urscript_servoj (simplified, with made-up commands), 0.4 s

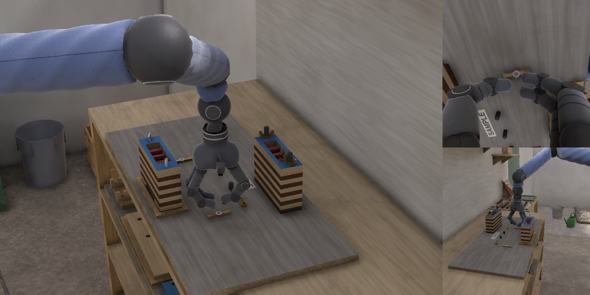R joints 107 41 -125 110 -63 4 -9, 718 -265 52, 1 0 -100, -96 27 0, 14, tips 0 -19 158, 15 17 160, -15 17 160. Torso joints 737. Base. Camera 200 -1721 1025, 30 83 -47, 93 -36 -3
servoj([1.8639, 0.7242, -2.1814, 1.9117, -1.1082, 0.0643, -0.1627])
rq_move(232)
set_thumb([0.000, -0.019, 0.158])
set_index([0.015, 0.017, 0.160])
set_middle([-0.015, 0.017, 0.160])
set_torso([0.737])
set_base([0.000, 0.000, 0.0000])

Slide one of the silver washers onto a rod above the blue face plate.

servoj([1.8303, 0.7201, -2.1856, 1.8988, -1.0898, 0.0394, -0.1700])
rq_move(233)
set_base([0.000, 0.000, 0.0001])
